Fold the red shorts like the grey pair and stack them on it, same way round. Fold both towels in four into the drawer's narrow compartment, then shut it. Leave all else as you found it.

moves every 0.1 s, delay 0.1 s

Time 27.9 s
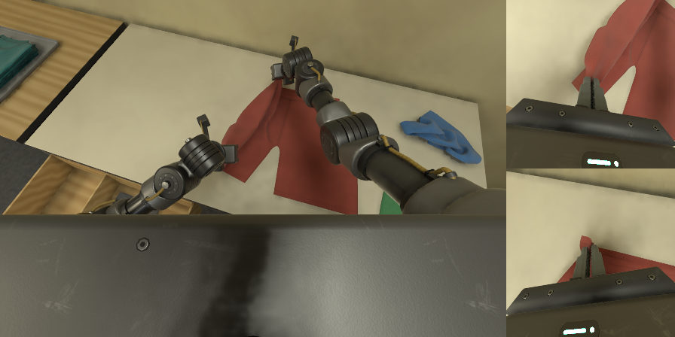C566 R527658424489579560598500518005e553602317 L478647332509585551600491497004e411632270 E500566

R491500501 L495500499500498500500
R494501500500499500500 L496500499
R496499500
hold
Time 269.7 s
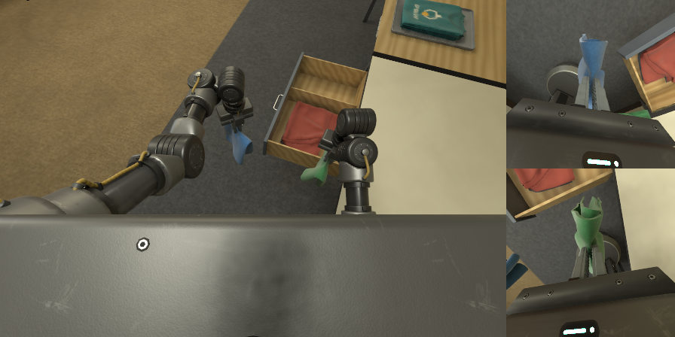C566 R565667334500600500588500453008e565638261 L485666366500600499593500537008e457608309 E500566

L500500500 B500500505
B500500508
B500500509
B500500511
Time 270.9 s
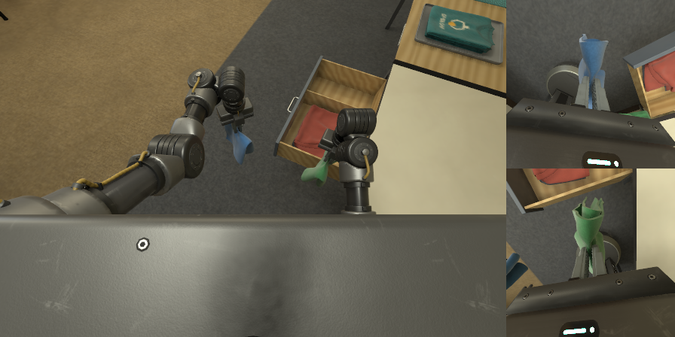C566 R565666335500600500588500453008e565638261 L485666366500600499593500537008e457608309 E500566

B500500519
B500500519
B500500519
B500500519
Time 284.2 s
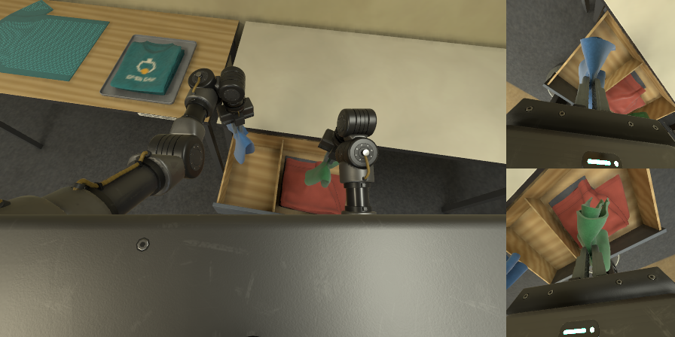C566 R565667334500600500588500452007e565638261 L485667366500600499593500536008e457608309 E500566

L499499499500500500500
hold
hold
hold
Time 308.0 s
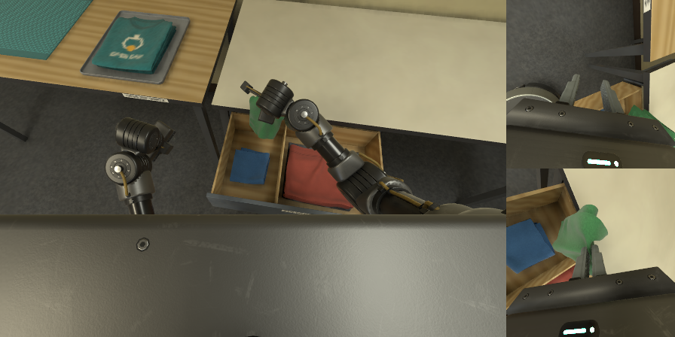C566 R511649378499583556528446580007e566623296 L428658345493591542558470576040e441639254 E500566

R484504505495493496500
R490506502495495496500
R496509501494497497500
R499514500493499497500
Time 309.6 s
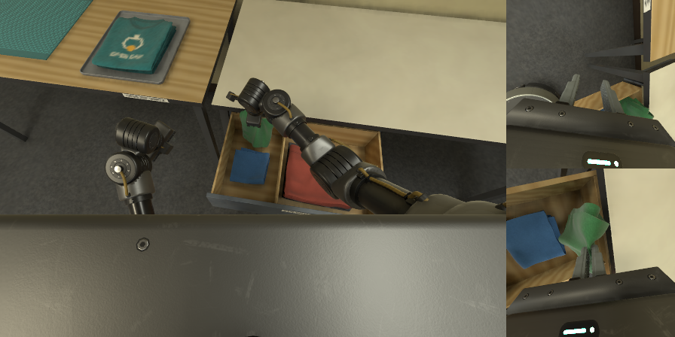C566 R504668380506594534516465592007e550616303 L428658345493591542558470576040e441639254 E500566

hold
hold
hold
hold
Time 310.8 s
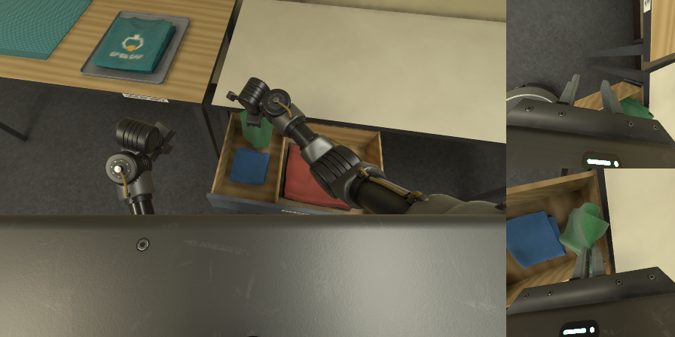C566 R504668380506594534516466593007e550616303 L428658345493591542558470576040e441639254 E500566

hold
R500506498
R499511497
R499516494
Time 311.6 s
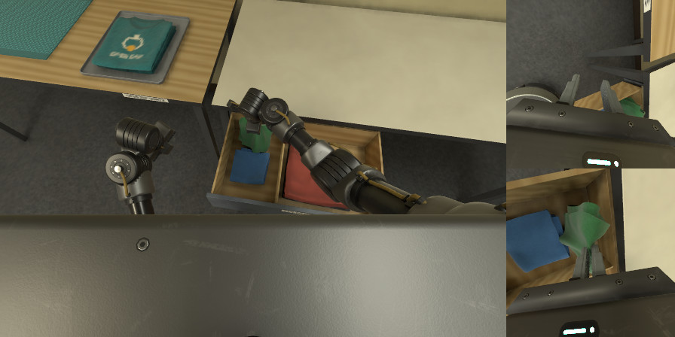C566 R503676377506594534516466593007e551618301 L428658345493591542558470576040e441639254 E500566

R496512483502500500500
R495511479503500500500
R495509477503500499500
R494509475503499499500
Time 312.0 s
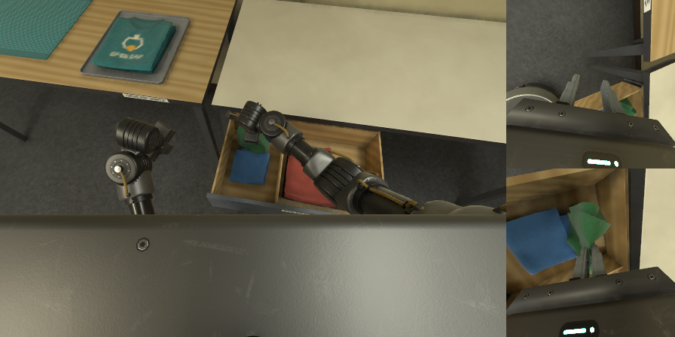C566 R502680370506593537516463591007e553621297 L428658345493591542558470576040e441639254 E500566

R494510475503500499500
R494512475503500500500
R494512476502500500500
R494514478
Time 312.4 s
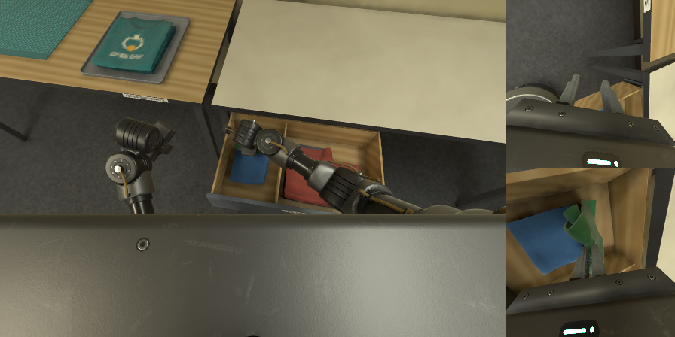C566 R499684361507591541516459590007e557625293 L428658345493591542558470576040e441639254 E500566

R494515478
R494515479
R494515479
R494515480
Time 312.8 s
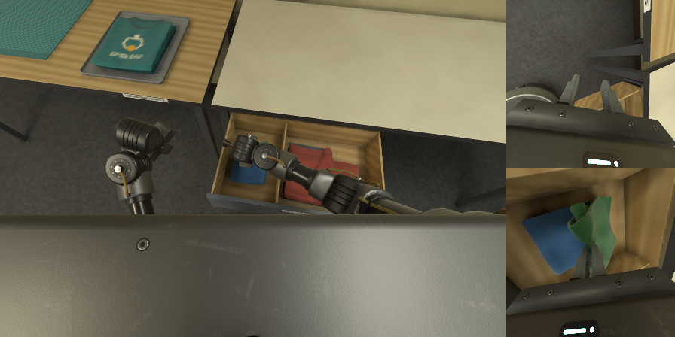C566 R497690352507591541515459590007e558627289 L428658345493591542558470576040e441639254 E500566

R495515480
R495515481498500500500
R496514481495500501500
R495513482493500501500
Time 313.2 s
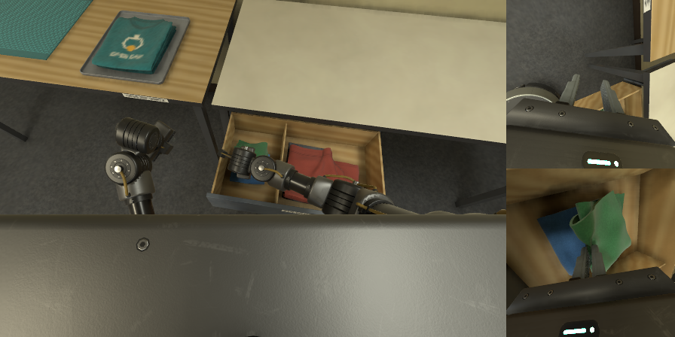C566 R495696344507592539516460590007e558628287 L428658345493591542558470576040e441639254 E500566

R496512483492500501500
R497512485493500501500
R497511485493500501500
R497510487494500501500
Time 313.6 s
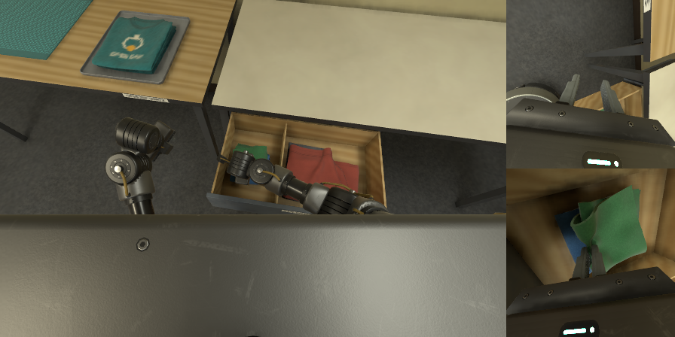C566 R494701338505595530516469594006e555630282 L428658345493591542558470576040e441639254 E500566

R497508488495500501500
R499505493497500501500
R500502497
hold
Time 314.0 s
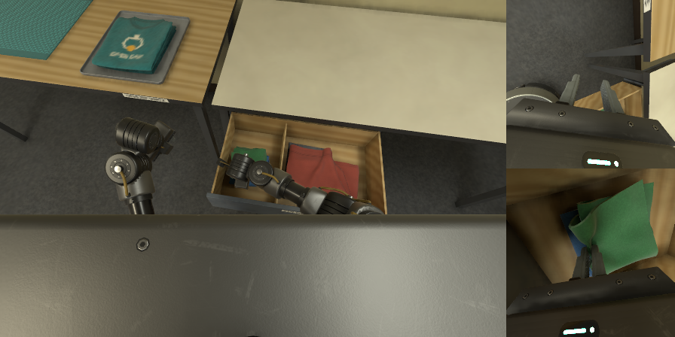C566 R493704334504597525517475595006e553631279 L428658345493591542558470576040e441639254 E500566

hold
hold
R500501498499500500500
R499503496498500500500
R499504494
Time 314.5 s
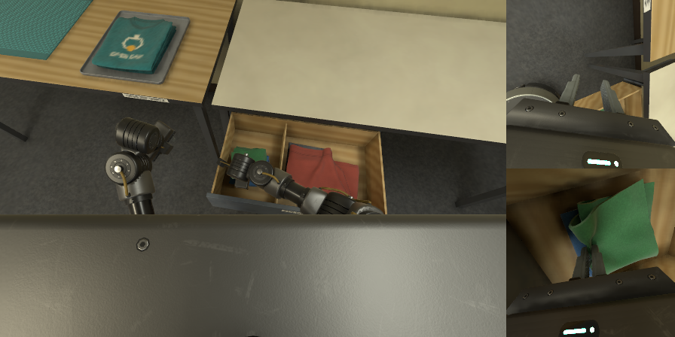C566 R493704334504597525517475595006e553631279 L428658345493591542558470576040e441639254 E500566

R499504494498500500500
R499503495497500501500
R499503496497500501500
R500502497
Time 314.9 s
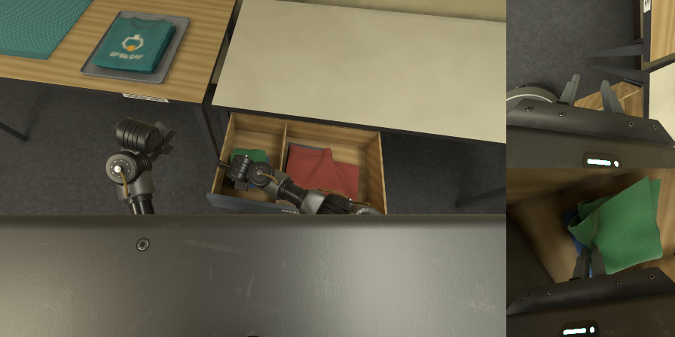C566 R493705332504598522517478596007e552632278 L428658345493591542558470576040e441639254 E500566

R500501498499500500507
hold
hold
R500500500
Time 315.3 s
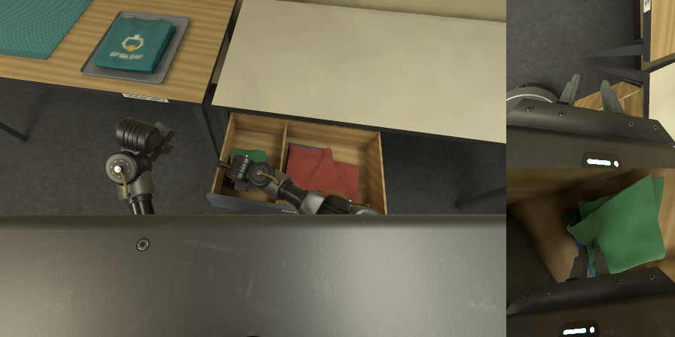C566 R493706331503598521517479596014e552632277 L428658345493591542558470576040e441639254 E500566

R500500500500500500509
hold
R500500500500500500510
R500499500
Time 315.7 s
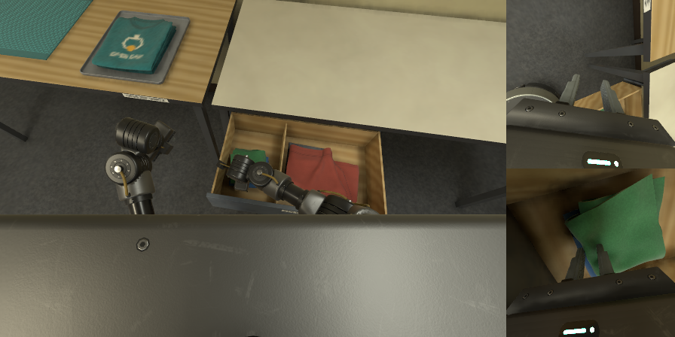C566 R493706331503598520517479596029e552632277 L428658345493591542558470576040e441639254 E500566

R500499500500500500504
R500498499499500500500
R500497498
R499494495499500500500
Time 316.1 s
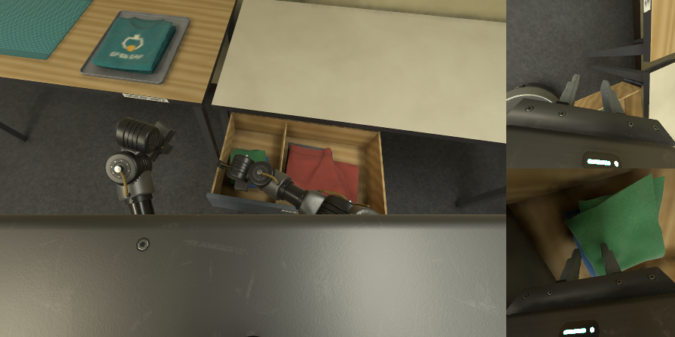C566 R493705331503598520517480597037e552632277 L428658345493591542558470576040e441639254 E500566

R499491493498500500503
R499487492
R499484494
R500480496501500501500
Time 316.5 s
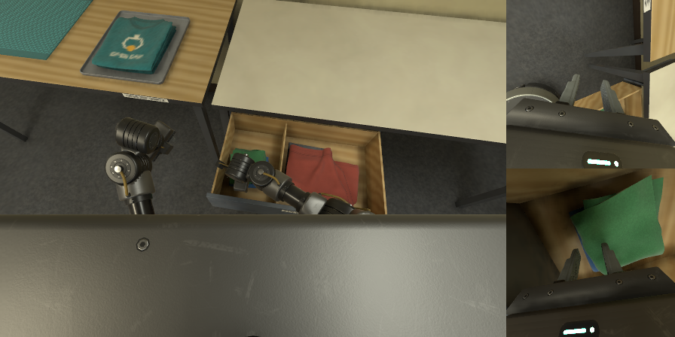C566 R492701329503598518517482597040e552633275 L428658345493591542558470576040e441639254 E500566

R500476499503500501500
R501471501505500501500
R501467502506500501500
R502465502506500501500
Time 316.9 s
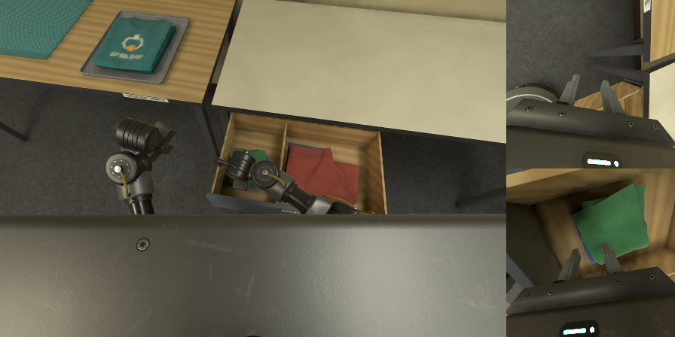C566 R492691328502597523517477596040e555634273 L428658345493591542558470576040e441639254 E500566

R502465501506499501500
R503467501506499500500
R504471501506500501500
R504477501505504502500
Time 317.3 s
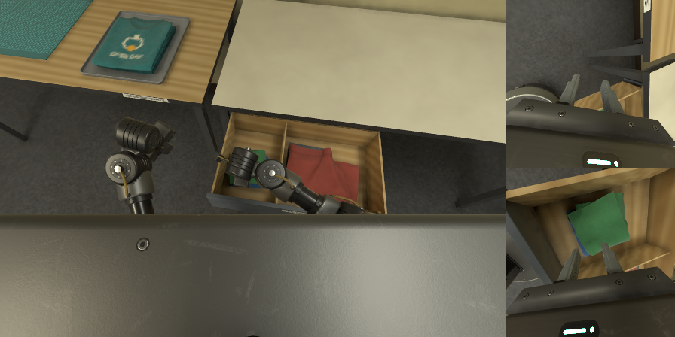C566 R493678329500595531516470594040e559634273 L428658345493591542558470576040e441639254 E500566

R506483500504508504500
R509487498504511505500
R514488497503513506500
R520489496503514507500
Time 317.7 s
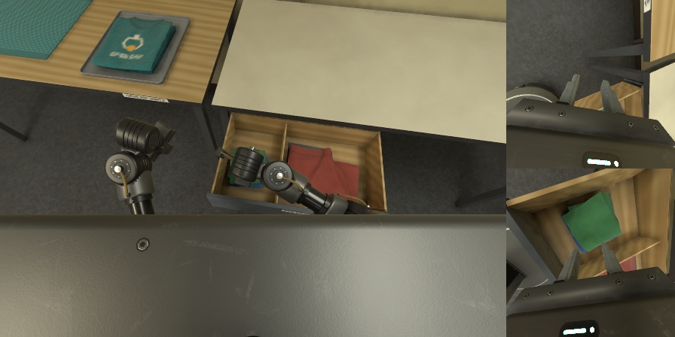C566 R496671328499593536528466590040e564634274 L428658345493591542558470576040e441639254 E500566

R525490495503515507500
R529491494503515506500
R532492493503514506500
R535492492503514506500e538496493
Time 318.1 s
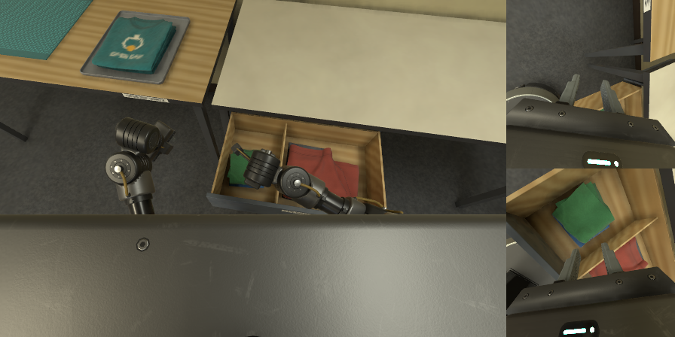C566 R506667327498592540549466580040e574634273 L428658345493591542558470576040e441639254 E500566

R538493492503513506500e541495492
R540494492502513506500e541493490
R541495491502512506500
R541496491502512506500
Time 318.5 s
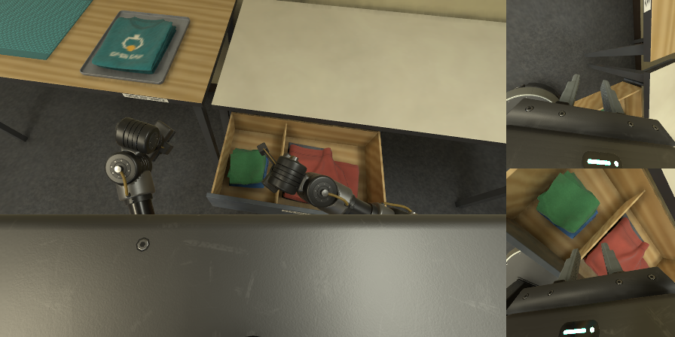C566 R521664323498590544565468569040e589632270 L428658345493591542558470576040e441639254 E500566

R541496491503511505500
R541497491502511505500
R540497491502510504500
R539499490502510504500
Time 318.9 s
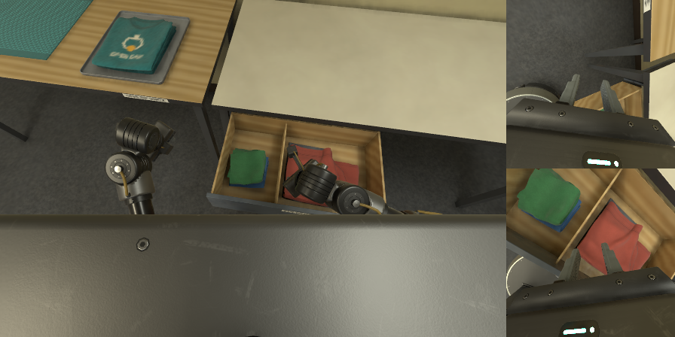C566 R536663320498588547577471558040e606628264 L428658345493591542558470576040e441639254 E500566

R538499491502510504500
R536500492502509504500
R532499493501508504500
R520499495
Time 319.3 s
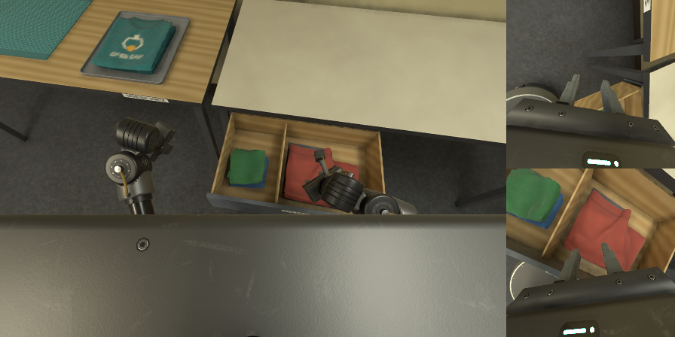C566 R551663316499587549585474546040e620620257 L428658345493591542558470576040e441639254 E500566

R508500497
hold
hold
R500500501
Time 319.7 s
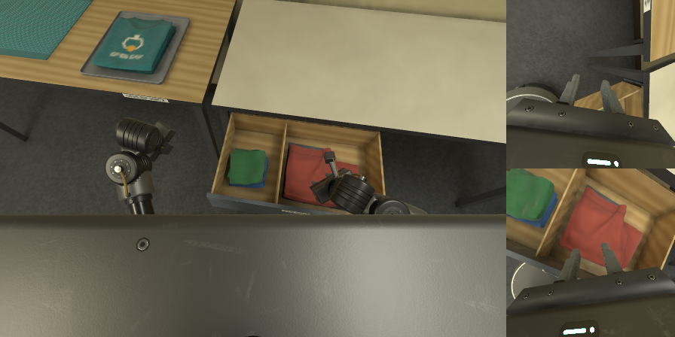C566 R555662315499587549586476544040e625618253 L428658345493591542558470576040e441639254 E500566

hold
hold
hold
R496501491500500500495
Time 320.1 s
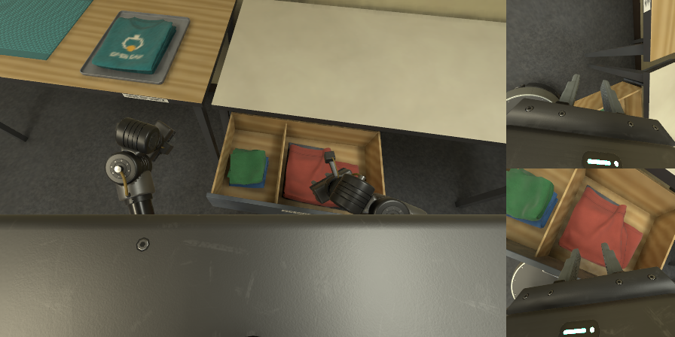C566 R555662316499587549586476544040e624618254 L428658345493591542558470576040e441639254 E500566

R492502481500500501488
R490503473499500501500
R488506469498500501487
R486510466497500502500
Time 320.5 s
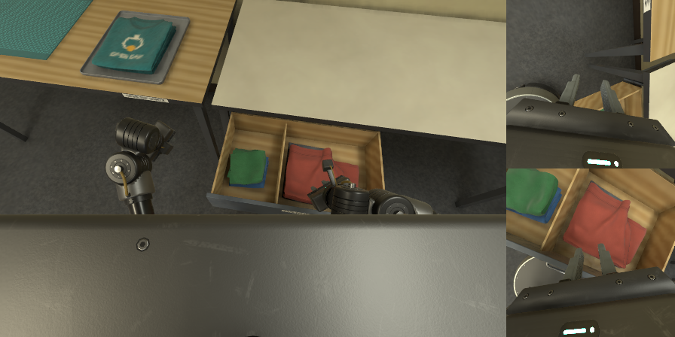C566 R552663308499587549587476544021e627615259 L428658345493591542558470576040e441639254 E500566

R484512466497500502492
R483516466497500502500
R482519467497499502495
R481523469497499502500
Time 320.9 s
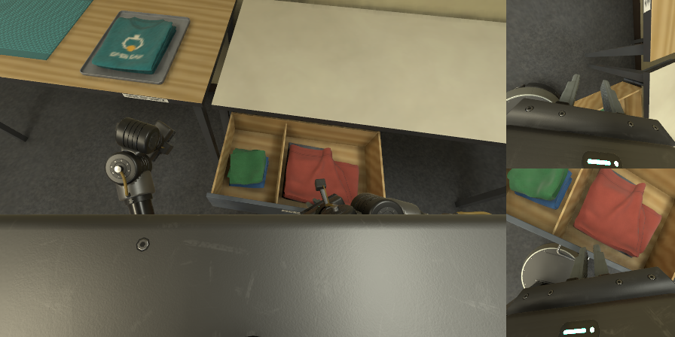C566 R546668296496588547587480545006e623617263 L428658345493591542558470576040e441639254 E500566

R481528471496499502495
R485532480496500502500
R491534489497500502500
R496533496e460489569
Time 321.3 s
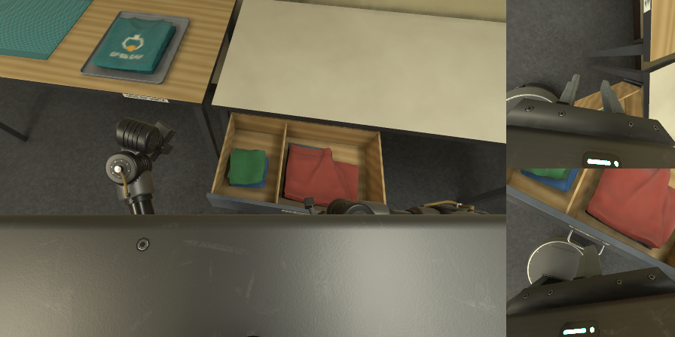C566 R539678286493590543587484546000e613622271 L428658345493591542558470576040e441639254 E500566

R499532500e446480580
R501530501e430474581
R502527503e420466575
R504520505e435466555
